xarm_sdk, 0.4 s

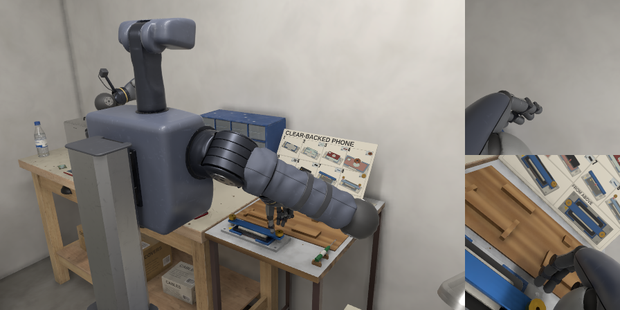R 415 -131 69, 0 0 -100, 100 4 0, 40, tips 15 19 125, 24 74 126, 7 74 125, -10 40 66, -22 39 59. L 433 406 526, 71 -68 17, -67 -73 -14, 96, tips 15 12 123, 21 -106 124, 4 -106 125, -13 -107 122, -28 -104 102. Base. Camera -552 -718 701, 74 59 -32, 61 -79 -4
right.set_servo_cartesian([415.1, -131.4, 69.2, 179.9, 0.1, 92.1])
right.set_gripper_position(351)
right.move_thumb(14.6, 19.2, 124.7)
right.move_index(23.5, 73.8, 125.5)
right.move_middle(6.5, 73.9, 125.4)
right.move_ring(-9.8, 40.1, 65.8)
right.move_little(-21.6, 39.3, 59.2)
left.set_servo_cartesian([433.4, 406.4, 525.9, -38.5, -77.2, 175.2])
left.set_gripper_position(850)
left.move_thumb(15.0, 12.0, 123.1)
left.move_index(21.1, -105.6, 124.2)
left.move_middle(4.0, -106.2, 125.3)
left.move_ring(-12.6, -106.9, 121.5)
left.move_little(-28.2, -104.4, 102.2)
base.move(0.0, 0.0, 0.0)

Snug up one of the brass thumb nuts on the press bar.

right.set_servo_cartesian([416.5, -97.2, 71.0, 180.0, 0.2, 108.6])
right.set_gripper_position(354)
right.move_thumb(14.8, 18.9, 124.7)
right.move_index(23.1, 73.9, 125.5)
right.move_ring(-9.9, 40.0, 65.5)
right.move_little(-20.9, 39.3, 58.8)
left.set_servo_cartesian([433.7, 406.6, 525.7, -38.5, -77.2, 175.3])
